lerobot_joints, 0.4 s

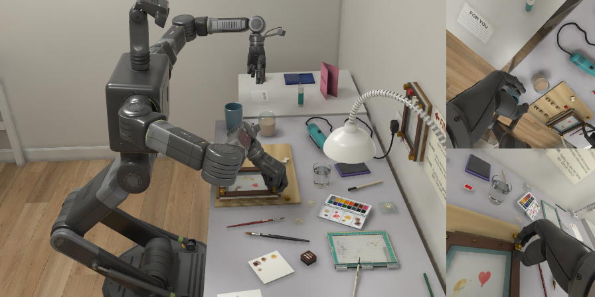R joints 91 41 -107 122 40 -86 109, 452 -152 54, 0 1 -100, 94 -33 0, 12, tips 16 32 124, 24 59 125, 6 59 125, -10 43 56, -22 42 51. L joints 116 79 -109 87 119 -91 91, 421 401 201, -9 -88 -47, -5 -46 88, 23, tips 15 -27 124, 24 -66 125, 6 -66 125, -10 -40 66, -21 -39 59. Torso joints 231. Base. Camera 381 -1607 1117, -5 85 -53, 100 3 -5
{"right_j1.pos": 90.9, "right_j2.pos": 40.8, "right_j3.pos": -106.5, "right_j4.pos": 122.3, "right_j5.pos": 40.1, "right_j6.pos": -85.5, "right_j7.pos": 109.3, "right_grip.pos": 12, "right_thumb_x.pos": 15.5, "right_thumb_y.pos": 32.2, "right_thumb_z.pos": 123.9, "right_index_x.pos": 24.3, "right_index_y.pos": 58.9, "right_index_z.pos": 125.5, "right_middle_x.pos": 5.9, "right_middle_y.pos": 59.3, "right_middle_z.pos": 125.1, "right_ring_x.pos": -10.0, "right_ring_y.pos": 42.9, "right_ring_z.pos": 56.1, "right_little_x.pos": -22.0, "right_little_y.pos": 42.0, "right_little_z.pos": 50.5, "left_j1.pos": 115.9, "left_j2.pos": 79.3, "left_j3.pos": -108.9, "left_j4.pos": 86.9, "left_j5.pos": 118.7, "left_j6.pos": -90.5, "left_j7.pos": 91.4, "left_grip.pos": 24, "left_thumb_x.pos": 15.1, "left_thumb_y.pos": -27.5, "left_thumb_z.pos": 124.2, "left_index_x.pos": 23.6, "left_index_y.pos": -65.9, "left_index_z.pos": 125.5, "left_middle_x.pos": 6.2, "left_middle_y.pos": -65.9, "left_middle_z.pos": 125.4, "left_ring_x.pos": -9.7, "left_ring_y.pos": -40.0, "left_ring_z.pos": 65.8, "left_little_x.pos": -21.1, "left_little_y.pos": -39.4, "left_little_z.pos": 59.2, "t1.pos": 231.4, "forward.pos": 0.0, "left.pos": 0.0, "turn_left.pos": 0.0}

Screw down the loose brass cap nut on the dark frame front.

{"right_j1.pos": 87.2, "right_j2.pos": 31.9, "right_j3.pos": -101.1, "right_j4.pos": 115.0, "right_j5.pos": 49.3, "right_j6.pos": -104.4, "right_j7.pos": 131.7, "right_grip.pos": 0, "right_thumb_x.pos": 15.8, "right_thumb_y.pos": 35.3, "right_thumb_z.pos": 123.5, "right_index_x.pos": 23.7, "right_index_y.pos": 56.9, "right_index_z.pos": 124.8, "right_middle_x.pos": 5.9, "right_middle_y.pos": 58.0, "right_middle_z.pos": 124.5, "right_ring_x.pos": -10.1, "right_ring_y.pos": 42.7, "right_ring_z.pos": 56.0, "right_little_x.pos": -21.4, "right_little_y.pos": 41.6, "right_little_z.pos": 50.8, "left_j1.pos": 116.0, "left_j2.pos": 79.3, "left_j3.pos": -108.9, "left_j4.pos": 87.0, "left_j5.pos": 118.7, "left_j6.pos": -90.6, "left_j7.pos": 91.6, "left_grip.pos": 24, "left_thumb_x.pos": 15.3, "left_thumb_y.pos": -27.1, "left_thumb_z.pos": 124.2, "left_index_x.pos": 23.6, "left_index_y.pos": -65.9, "left_index_z.pos": 125.5, "left_middle_x.pos": 6.2, "left_middle_y.pos": -66.0, "left_middle_z.pos": 125.5, "left_ring_x.pos": -9.7, "left_ring_y.pos": -40.0, "left_ring_z.pos": 65.8, "left_little_x.pos": -21.7, "left_little_y.pos": -39.5, "left_little_z.pos": 58.6, "t1.pos": 231.2, "forward.pos": 0.0, "left.pos": 0.0, "turn_left.pos": 0.0}
